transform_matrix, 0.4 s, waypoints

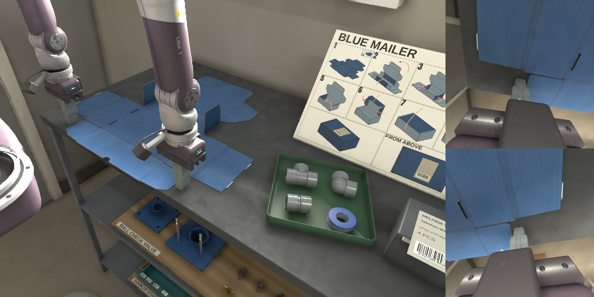R 387 -205 15, -1 0 -100, 1 -100 0, 0. L 383 212 16, -1 0 -100, 2 -100 0, 0. Base. Camera 27 -558 505, 65 45 -62, 59 -80 4
right matrix: 1.000 0.009 -0.007 0.387 0.009 -1.000 -0.001 -0.205 -0.007 0.001 -1.000 0.015; gripper: 0.000
left matrix: 1.000 0.021 -0.007 0.383 0.021 -1.000 0.000 0.212 -0.007 0.000 -1.000 0.016; gripper: 0.000
base: 0.000 0.000 0.000

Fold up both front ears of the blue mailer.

right matrix: 1.000 0.000 -0.008 0.387 0.000 -1.000 -0.004 -0.198 -0.008 0.004 -1.000 0.010
left matrix: 1.000 0.012 -0.004 0.382 0.012 -1.000 -0.001 0.203 -0.004 0.000 -1.000 0.011
